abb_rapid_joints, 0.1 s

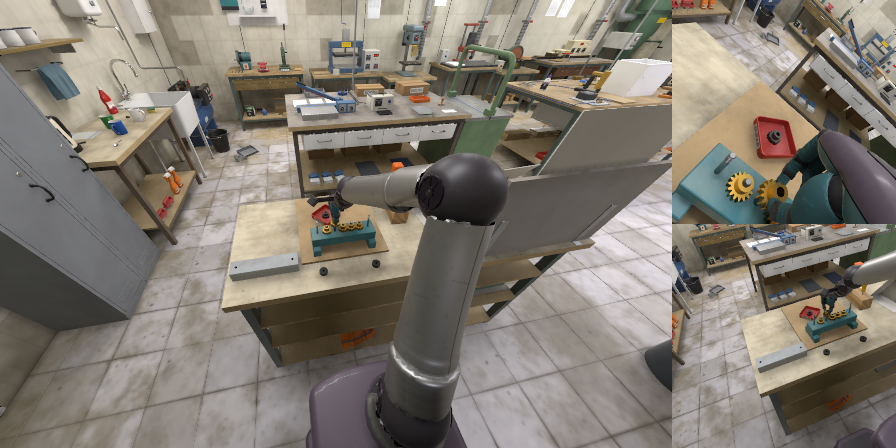R joints 21 29 28 97 -30 21 20, 624 27 148, 1 -1 -100, 100 8 1, 6, tips 15 31 124, 16 60 125, 7 45 63, -10 42 56, -22 41 51. Torso joints 679. Base. Camera 23 138 709, 71 -14 -69, -19 -98 0
MoveAbsJ [20.5,28.8,27.7,97.1,-30.1,21.1,19.9], vmax, fine, tool0;
g_MoveTo 6.2;
Set_thumb [15.4,31.3,124.2];
Set_index [15.5,60.2,125.4];
Set_middle [7.0,44.7,62.6];
Set_ring [-10.4,41.9,56.1];
Set_little [-21.8,41.1,51.1];
Set_torso [678.7];
Set_base [0.0,0.0,0.0];

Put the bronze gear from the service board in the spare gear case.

MoveAbsJ [19.9,29.3,26.8,97.5,-30.6,20.1,20.4], vmax, fine, tool0;
g_MoveTo 0.0;
Set_thumb [17.0,50.1,117.7];
Set_index [18.3,43.1,119.0];
Set_middle [6.9,44.7,62.5];
Set_ring [-10.6,42.1,55.9];
Set_little [-21.4,41.1,51.0];
